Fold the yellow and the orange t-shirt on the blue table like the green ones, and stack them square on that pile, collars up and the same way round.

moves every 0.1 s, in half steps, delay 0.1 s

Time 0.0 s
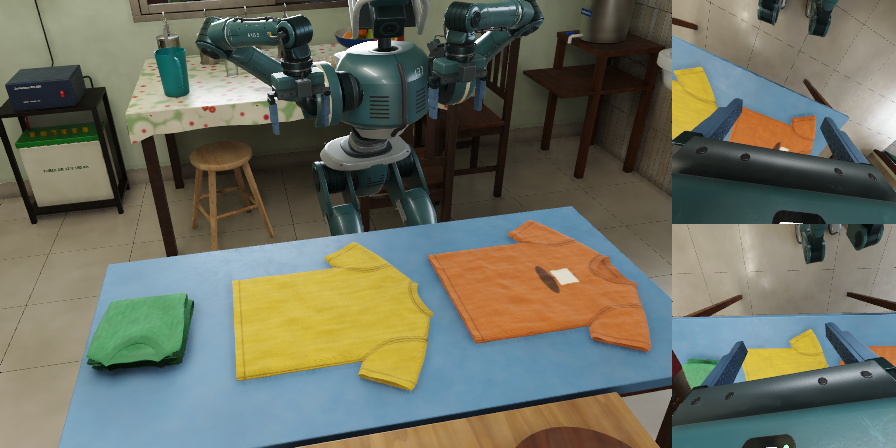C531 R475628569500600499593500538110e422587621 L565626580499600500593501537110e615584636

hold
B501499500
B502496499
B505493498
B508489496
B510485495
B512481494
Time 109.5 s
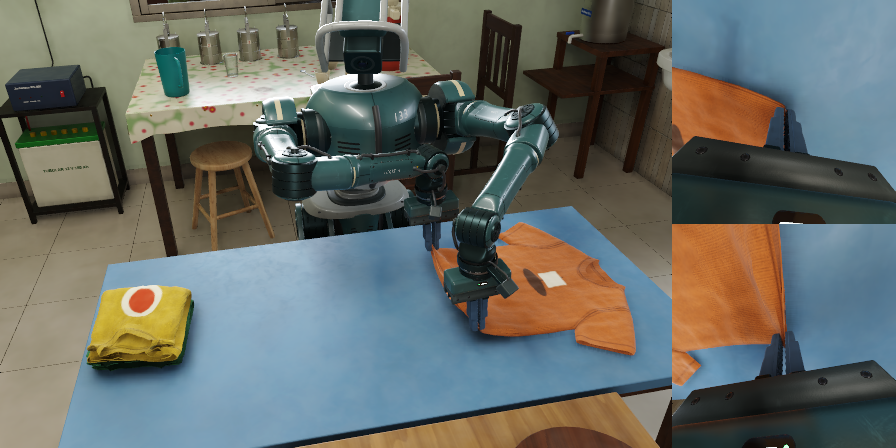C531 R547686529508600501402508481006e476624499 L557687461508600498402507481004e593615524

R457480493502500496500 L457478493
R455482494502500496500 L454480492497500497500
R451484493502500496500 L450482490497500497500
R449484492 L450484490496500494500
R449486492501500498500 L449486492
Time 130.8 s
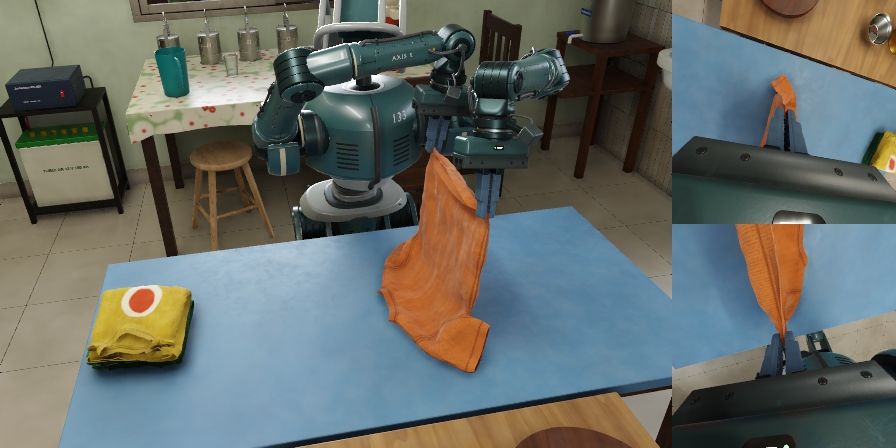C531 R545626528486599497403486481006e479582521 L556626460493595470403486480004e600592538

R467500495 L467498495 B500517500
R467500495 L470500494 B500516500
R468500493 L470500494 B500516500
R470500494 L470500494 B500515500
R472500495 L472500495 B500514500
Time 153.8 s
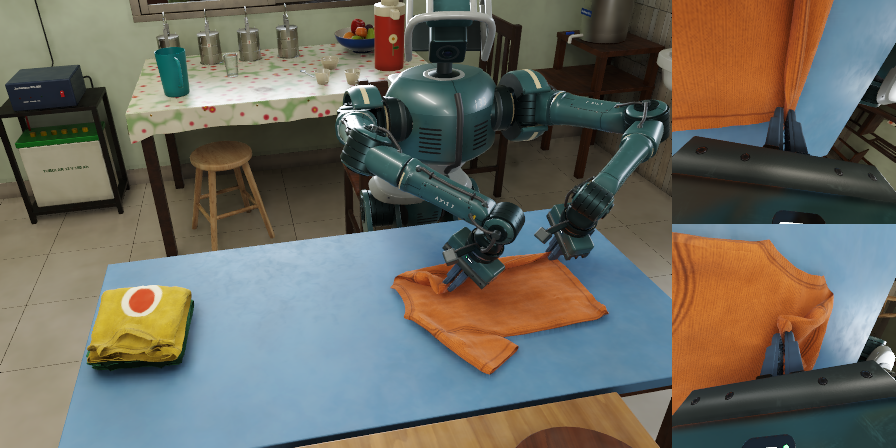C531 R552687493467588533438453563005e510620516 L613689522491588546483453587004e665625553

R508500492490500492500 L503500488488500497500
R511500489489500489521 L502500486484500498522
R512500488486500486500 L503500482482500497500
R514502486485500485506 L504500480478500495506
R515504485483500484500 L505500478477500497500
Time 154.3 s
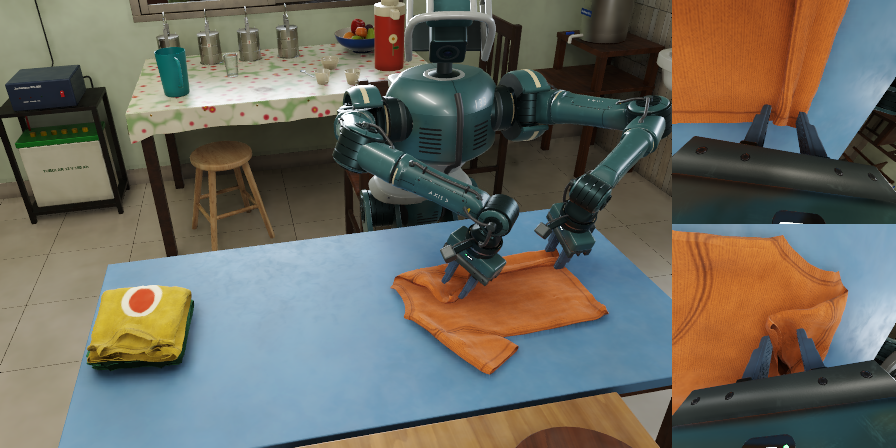C531 R555687491477594524434467567038e506618517 L613690518494594533482466592039e667623554

R516504483483500484500 L505500478477500497500
R516502483483500484500 L503500477478500495500
R516500483485500485500 L503500477478500495500
R516496483485500485500 L505496478480500496500
R516488483486500486500e487484505 L506488476482500497500
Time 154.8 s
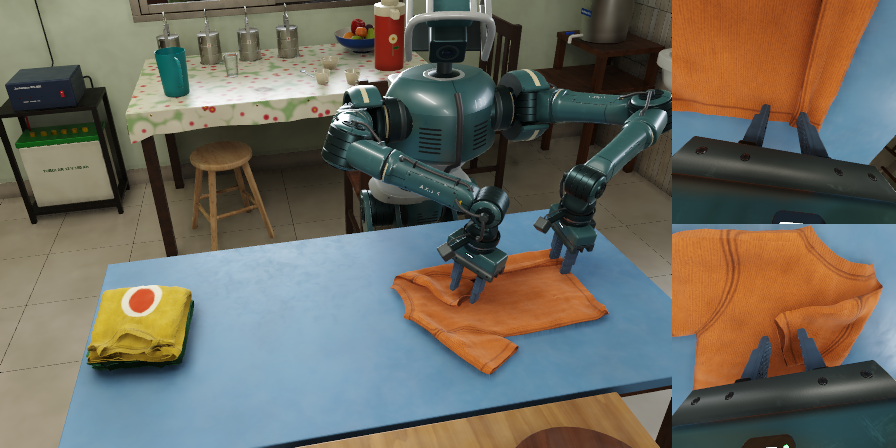C531 R559688486491599509431487571038e501617517 L614690512498599513481487597039e669621556

R518478484489500489500e494486504 L504476476484500498500
R518470484492500492500e500486504 L504468476486500498500
R517462481494500493500 L504462474490500498500e496474505
R518458482495500496500 L506460474
R512472488 L502472484498500499500
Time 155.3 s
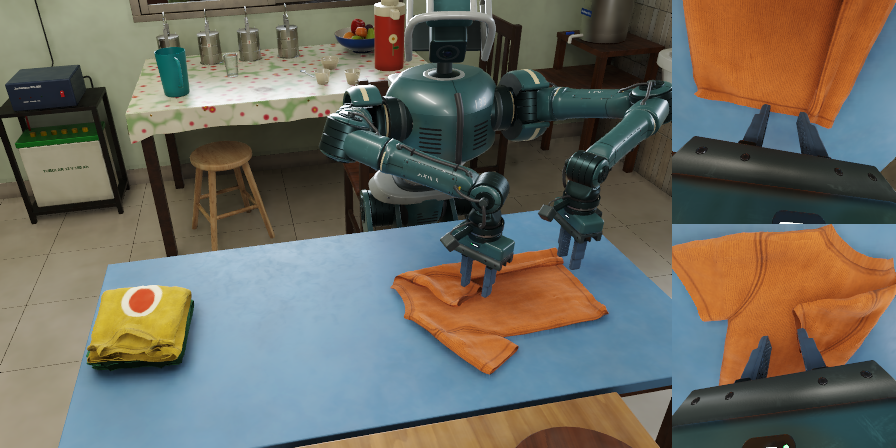C531 R563680482499600501430499572038e499614518 L616682505500600500481500598039e669616558

hold
R500500500
hold
hold
B501500500
B503501500
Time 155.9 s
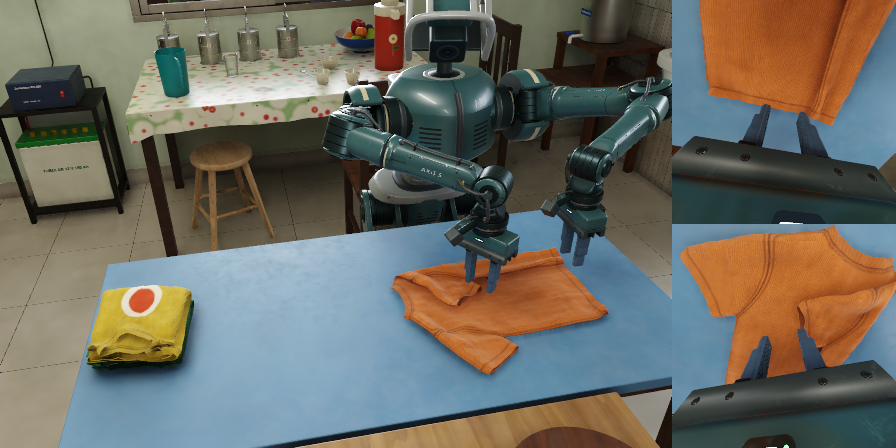C531 R565678481499600500430499572038e501612519 L616679504500600500481500598039e668614557

B505502500
B507503500
B509503500
B509503500
B509503500
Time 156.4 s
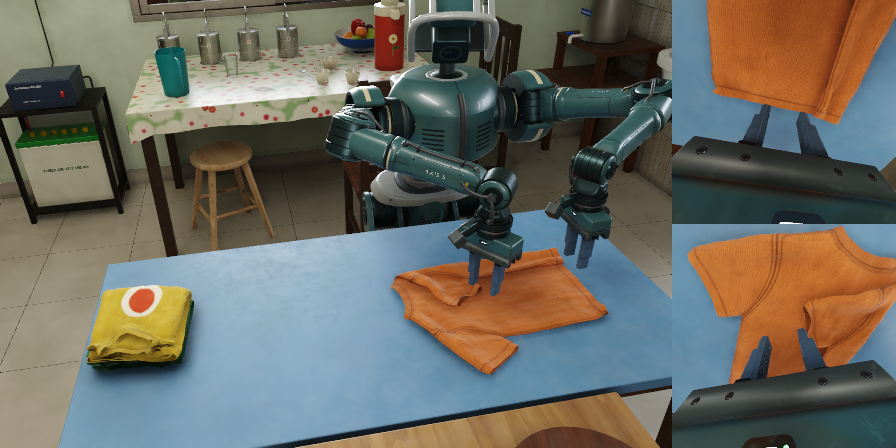C531 R566678479500600500430500572038e503612516 L617679502500600500481500598039e670614555

B509503499
B508502499
B506502500
B504501500
hold
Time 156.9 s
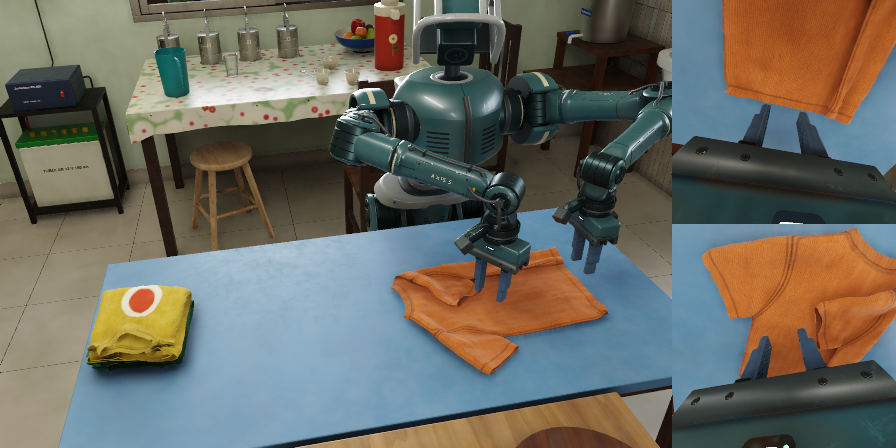C531 R568678474499600500430499572038e505612512 L620680497500600500481500598039e672614551

hold
hold
hold
hold
hold
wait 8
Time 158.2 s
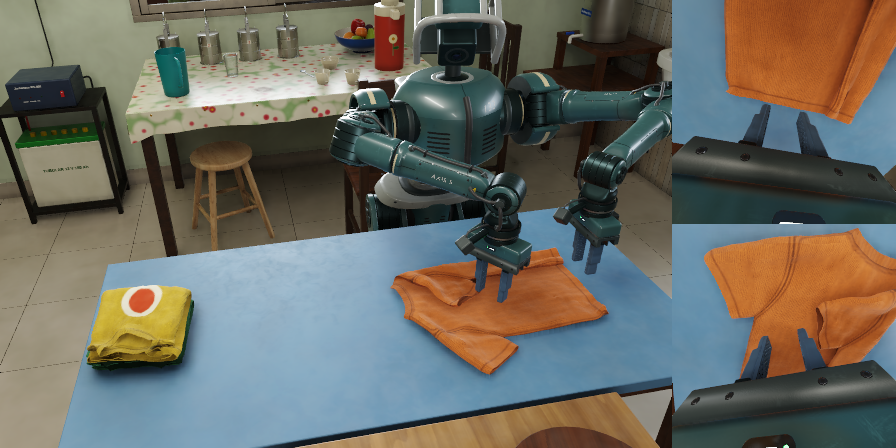C531 R568678474499600500430499572038e505612511 L620679497500600500481500598039e672614550

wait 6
R496502474 L501502481
R489504448 L501502461
R485508431 L501506446
R486510425 L502510442
R488514426 L503512445
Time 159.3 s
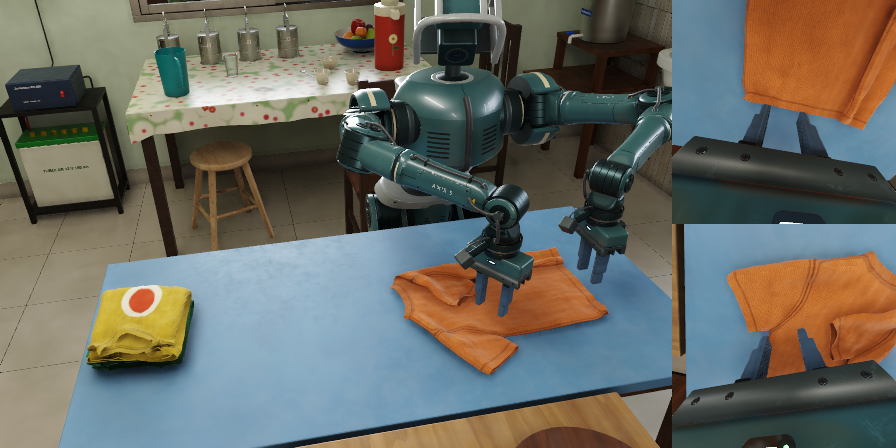C531 R566679462500600501430499572038e508616510 L620680488500600500481500598039e668616547

R491520433 L502516449
R494522448498500499500 L502518460
R496522462 L502520468
R497520475 L502518479
R500518485 L501516487
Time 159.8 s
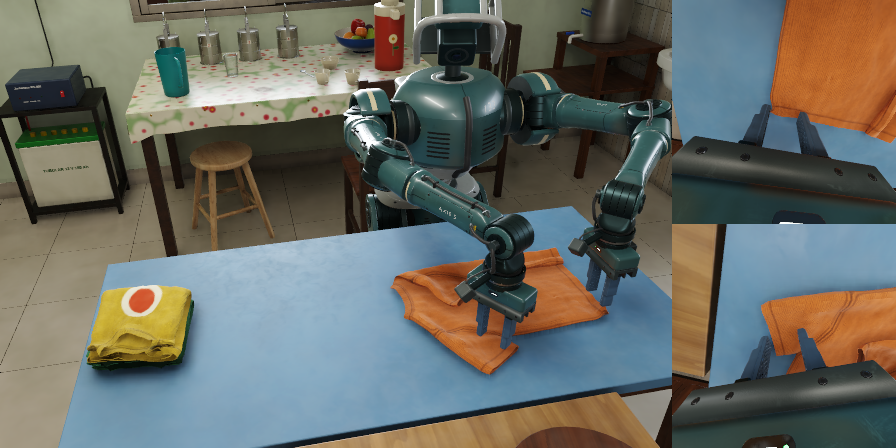C531 R564684448500600501430500572038e520625509 L621685477500600500481500598039e661621541

R500510494
R501504498
L500500500
hold
R500502500 L500502500
R501510498500502500500 L500512500
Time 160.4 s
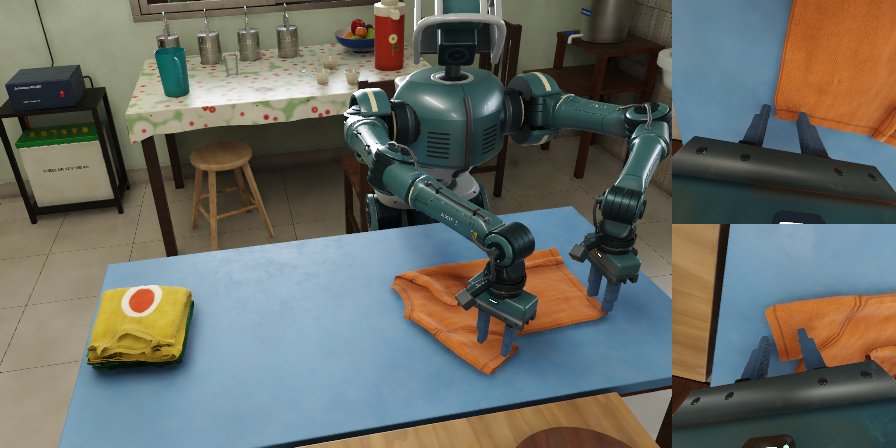C531 R564687446500600500430500572038e523627509 L621686476500600500481500598039e660622540

R502522494 L500522500
R502524494500502500500 L500526500
R502522496 L500522500
R501518498 L500518500
R500516500 L500516500
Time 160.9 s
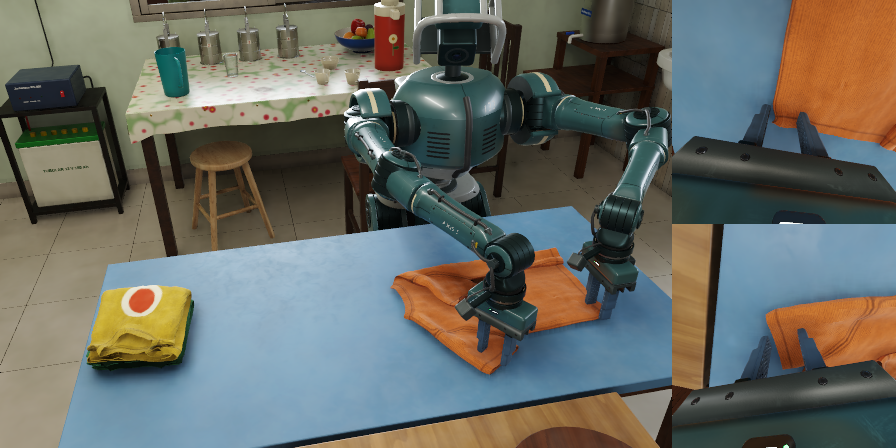C531 R564692446500600500432500573038e525631509 L621692476500600500481500598039e660624539

R500514500 L500514500
R500512500e504498502 L500512500
R500508500
hold
hold
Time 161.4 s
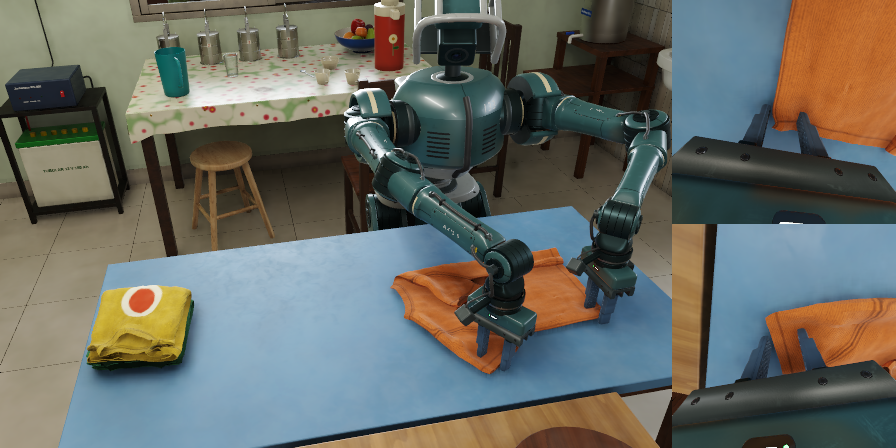C531 R564694446500600500432500573038e525631509 L621694476500600500481500598039e660626539

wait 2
R500504500500500500495 L500504500500500500495
R499504502 L499504502
R497504503500500500494 L498504504500500500494
R497504503 L500504506
R497504503500500500495 L500504504500500500495
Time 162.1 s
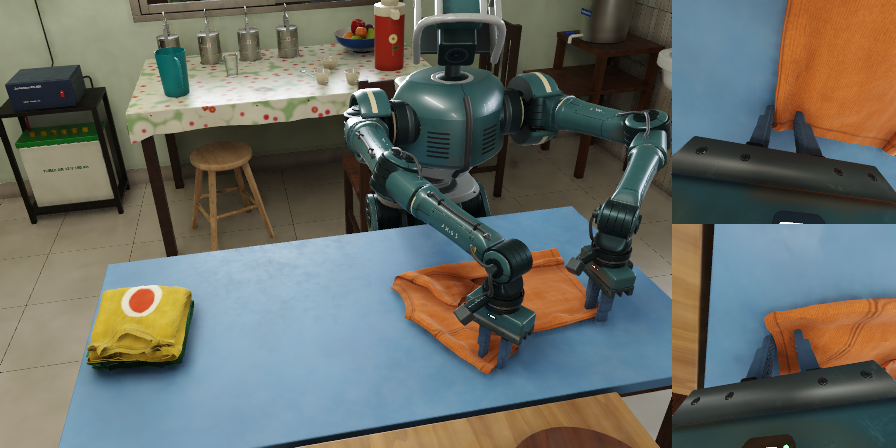C531 R564694446500600500432500573028e524631509 L621694476500600500481500598028e660626539

R496504505 L500504504
R497504503500500500495 L500504504498500499496
R496504505 L500504506
R495504502500502500495 L500504506500500500495
R494504504 L500504506
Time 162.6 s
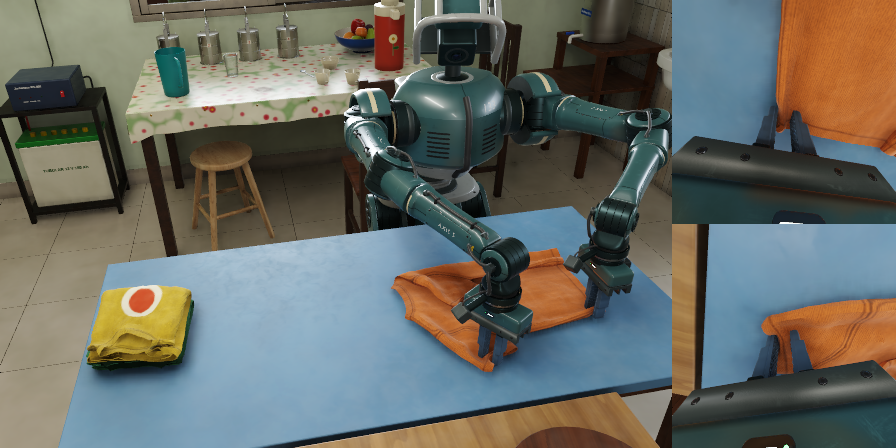C531 R563694447500600500432500573015e521630509 L620694478500600500481500598016e661625540

R497504503500500500493 L500504504500500500493
R494504504500500500493 L499504508500500500493
R493504506 L499504508
L500504506500500500495
hold
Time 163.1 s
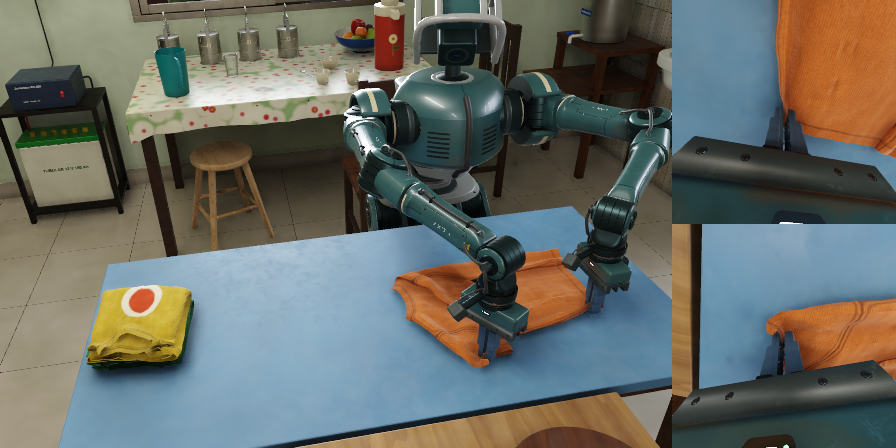C531 R562694448500600500432500573005e518629508 L620694479500600499481501598004e662625541

hold
L500504500
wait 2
R496490509499504497500 L501498503
R495478517497510497500 L500492506496500498500
R495468522495514496500 L499488508494500500500
R497466527495516496500 L499486508492500499500
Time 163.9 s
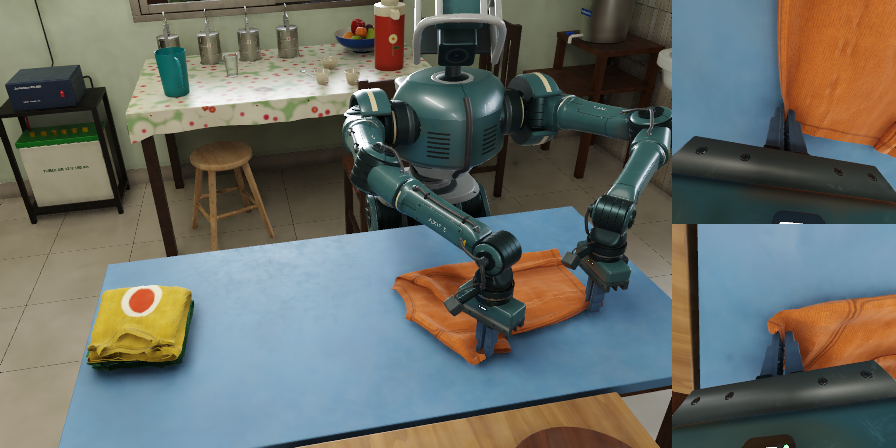C531 R561692450501600499435502576005e513626508 L620693480500600499481502598004e663624541

R495464528493518495500 L498486510492500499500e512480512
R494464530493520495500 L498488510492500499500
R493462532493522495500 L498486510492500499500
R494464534492522494500 L498488510492500499500
R494466536492522494500e460462518 L497488512490498498500
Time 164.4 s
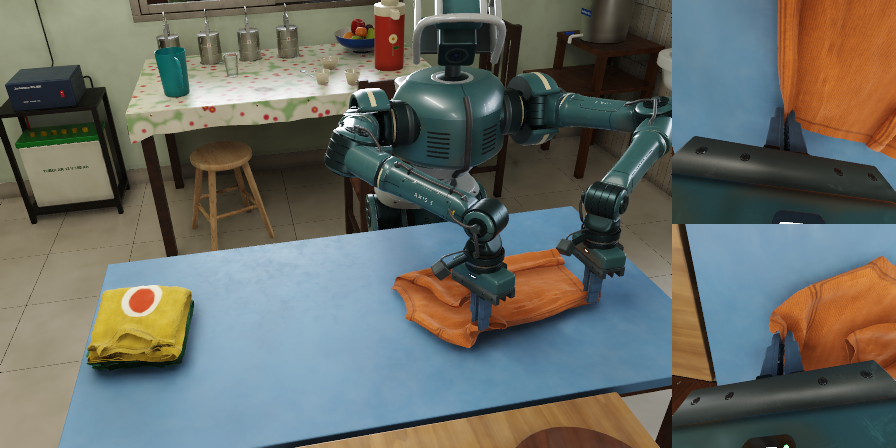C531 R560682458505600492449509586005e501617511 L620690483502600491482509598004e666620544

R491468537491524496500 L497488512490500498500
R493470538491526496500 L496488514490500498500
R492474540491526496500 L499490513488500497500
R492480540490526498500 L497492512487500499500
R492486540490526498500 L496494514489500500500
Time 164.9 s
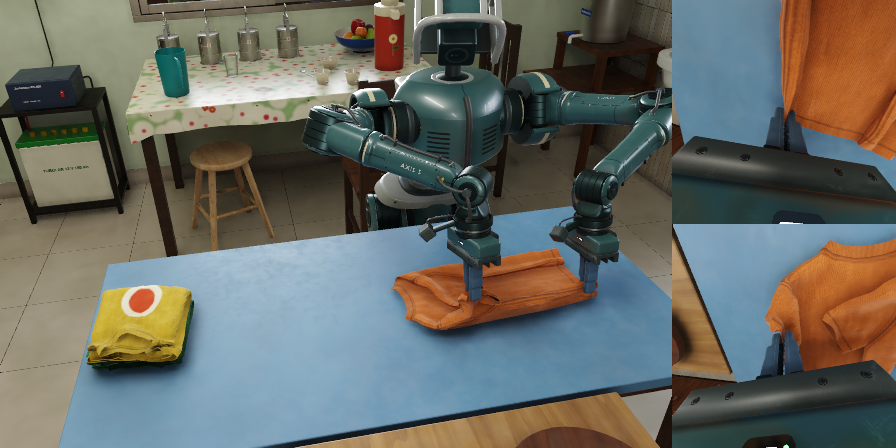C531 R558674468506598481470520593005e491608516 L619687486504598481481519596004e670617548

R492494540488526497500e483472519 L498496514490500498500
R492498540488526497500 L498498514488500497500
R492504540489526500500 L499500513488500497500
R492510540489526500500 L497502512488500497500
R493516538489526500500 L497504512490500498500
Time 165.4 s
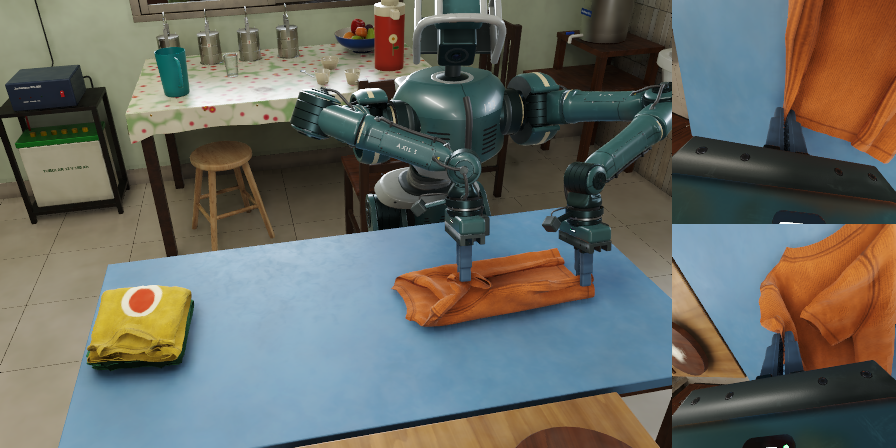C531 R556672478503596471492529595005e486601520 L618686490505596472482529594004e673615551

R493520538491526501500 L497504512490500498500
R494524536491524501500 L497506512490500498500
R494526534490522502500e520488500 L497508512490500498500
R494526534490520502500e525488497 L497508512490500498500e502494505
R495526533490520502500 L498506510492500499500
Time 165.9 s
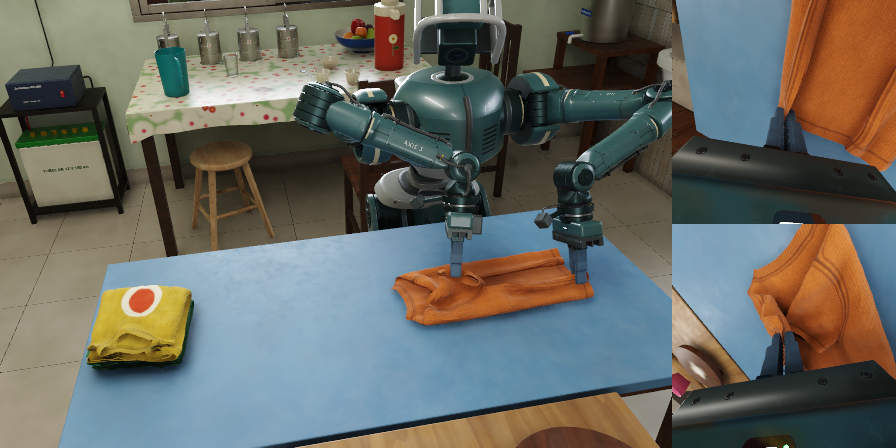C531 R554678489494592461515539591005e489598521 L617687493508592462483539590004e675615552

R495526528493520501500 L498506510492500499500
R494526526495518502500 L498508510494500500500
R494524524495514502500 L499508508494500500500
R496518520495512502500 L498506506494500500500
R498510510496508500500
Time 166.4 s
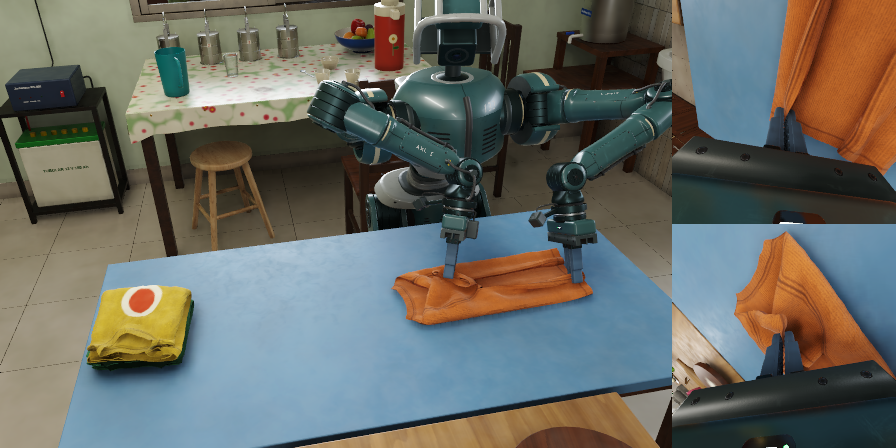C531 R552685497485589457529546584005e496598519 L617689496508589455483546587004e675614553

R500504504
hold
L502500501
hold
L500500500
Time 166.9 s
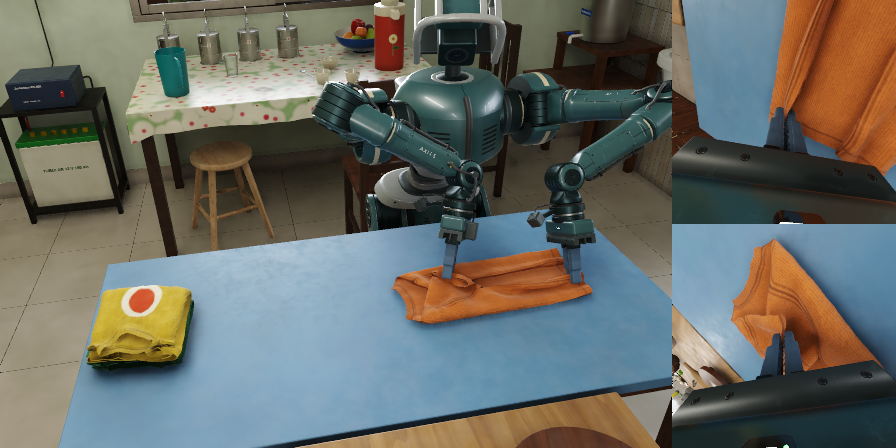C531 R552686498483588456532547582005e497598519 L617689496509588454483547587004e676615553

hold
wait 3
R501500503504500500507 L499500502504500500510
R502500505508500497519 L500500506508500501521
R504500510511500494500 L498500510512500503500
R505498513515500495519 L498500514514500502521
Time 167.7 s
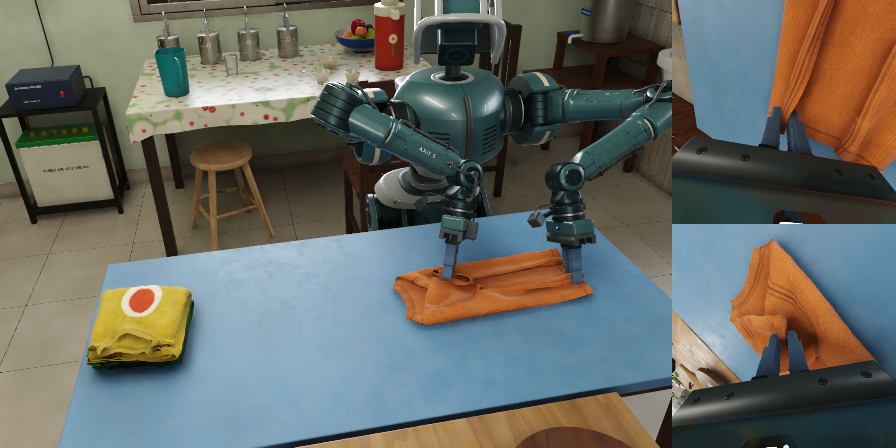C531 R552686499484590458532545584017e496599519 L617689497508590457483544588015e675615553

R506498516518500492500 L497500518518500503500
R508498518521500491506 L496500520522500505505
R507500520523500492500 L496500520524500504500
R507502520523500492500 L496500520524500504500
R509502519521502491500 L495500522522500505500
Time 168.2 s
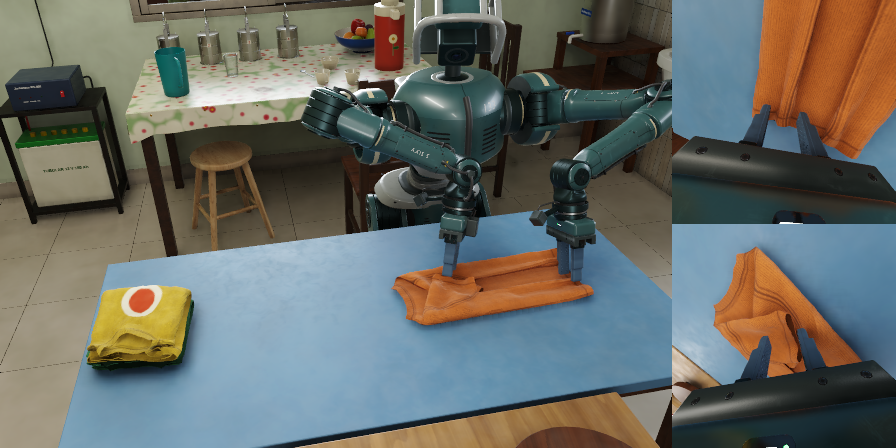C531 R554685503490596474534527590038e491601519 L616689501505596473482527594038e675615553

R509502519521500491500e487508499 L496498520520500504500
R508496518518500492500 L498492521521500502500
R508490518516500494500 L496486520518500503500
R509482521513500495500 L495478522516500502500
R508474523513500495500 L497470523512500503500
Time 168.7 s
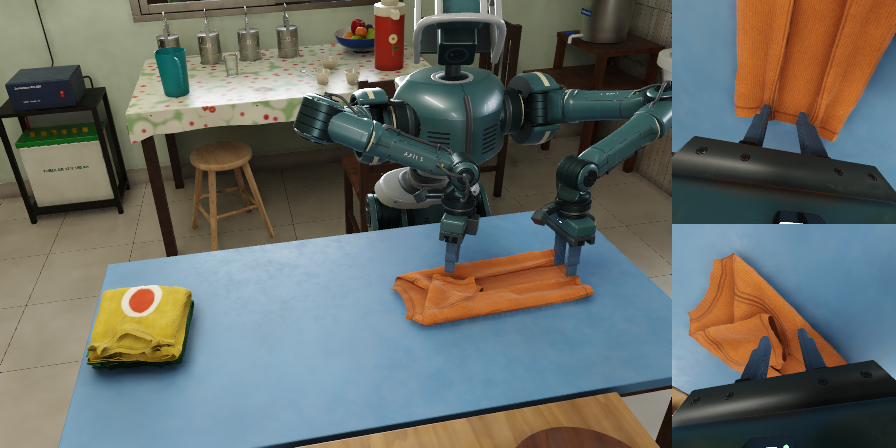C531 R556685509497600492536508593038e488603519 L615688507501600492481508598038e675615552

R508466523510500496500 L497464523508500501500
R507464520 L497464523506500500500
R505478513 L498476514
R502492505
R500500500502500501500
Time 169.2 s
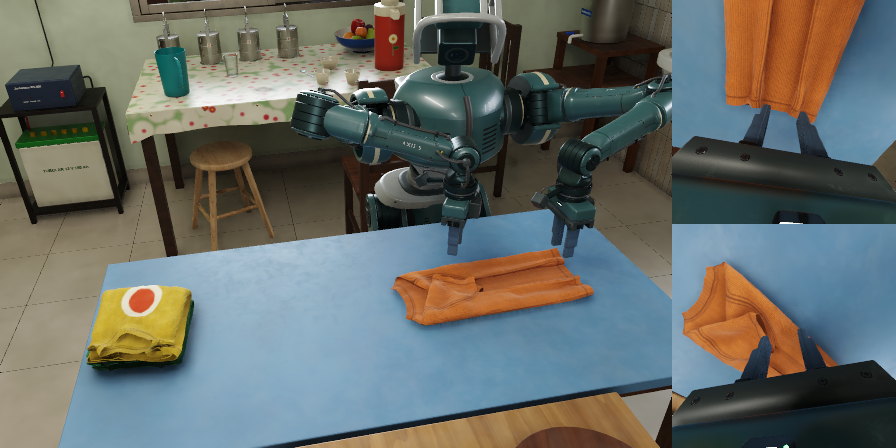C531 R558677514500600499536501593038e486602520 L614680512500600500481500598038e675612554

hold
hold
R505498489500492500500 L498500506499490502500e500492504
R509494478501482498500 L498498510498482504500
R514492471501476498500 L499498513497478503500
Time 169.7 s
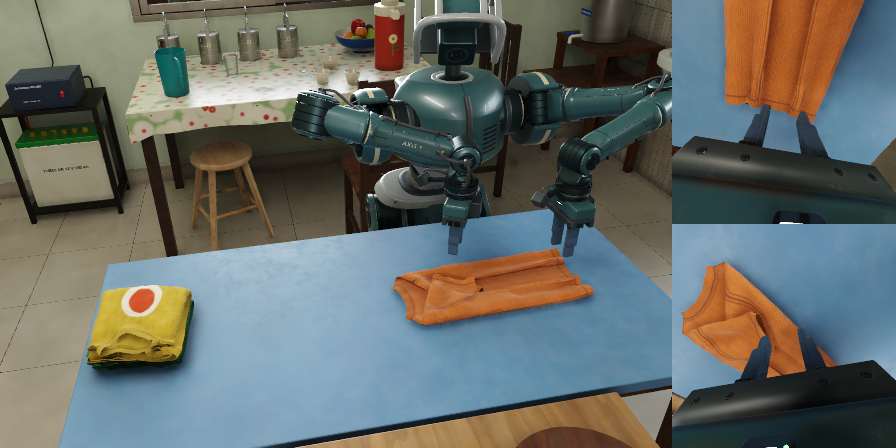C531 R558677513500600500534500594038e486602520 L614679513500600500479500598038e676611555

R516494472501474498500 L500498515497478503500
R519494471500474500500 L500498515497476503500
R520494472502472501500e523502492 L500498515497474503500
R525494471503470499500 L498500514497472503500
R528494470501470498500 L498500514496472505500
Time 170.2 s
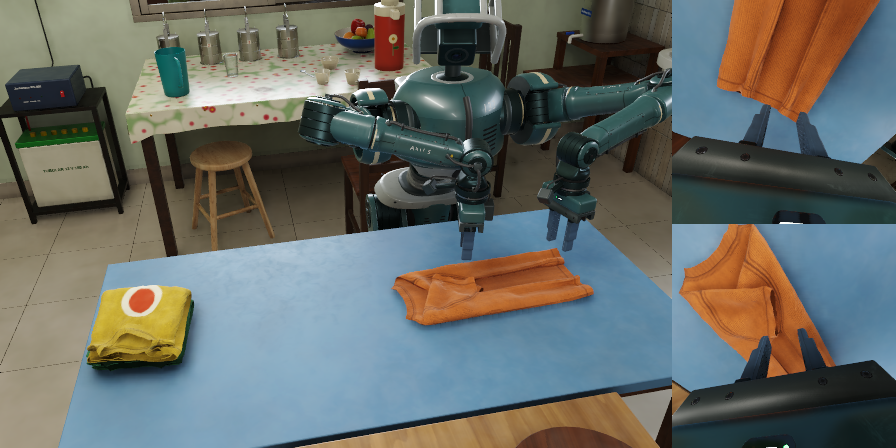C531 R563675505500600501510499599038e490604517 L614679517497600496458502591038e678610558

R531494472501470498500 L499500513496472505500
R535496473501468498500 L501500513496470505503
R537498474500466500500 L499500513497470503500e506490511
R539498475500466500500 L500500511497470503500e504488510
R542498476501466498500 L500500511496468505500
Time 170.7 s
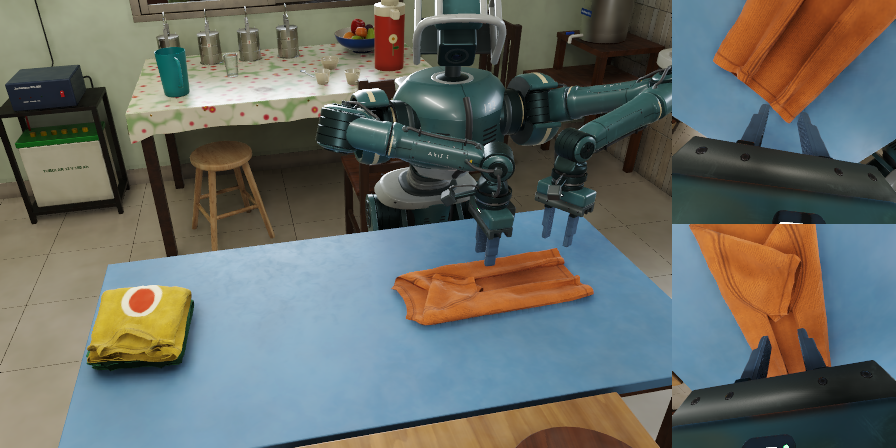C531 R572674498501600503480497598038e499607514 L613679520495600491434503575041e680609561

R543500479501466498503 L500502511496468505500
R545500480501464498500 L501502509496468505500
R546502482503464499500e550510495 L501502509496466505500
R550502484503464499500 L501502507494466504500
R549504486501464498500 L500504506494466504500
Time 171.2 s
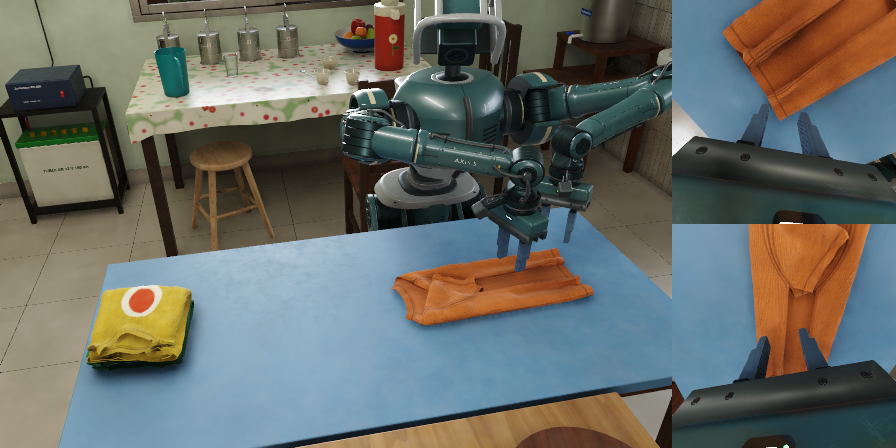C531 R584674493501600505449496586041e512611512 L613679523495599486415503552041e682608564

R548504488501462498500 L500504504496466505500
R548506490501462498500 L500504504496466505500
R549506492501464498500 L500506504496468505500e499494502
R547508496501464498500 L500506504496468505500
R545510497501464498500 L501504503496468505500
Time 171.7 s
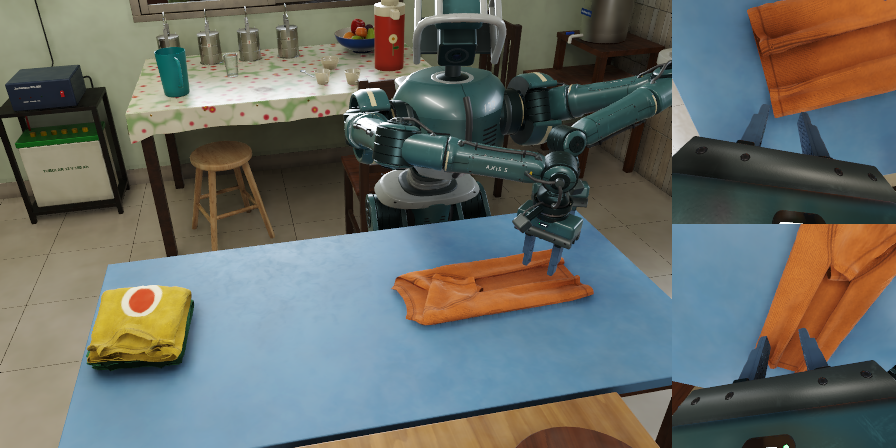C531 R597675490500600506423496564041e526616512 L614681525496598480403501523041e682607565

R545512497501464498500 L502506501496466505500
R542510498500466500500 L502506501496466505500
R540512502500466500500e548510516 L500506500497468503503
R536512502501466498500 L500506500497472503500
R533512503501466498500 L500506500497476503500e495496496
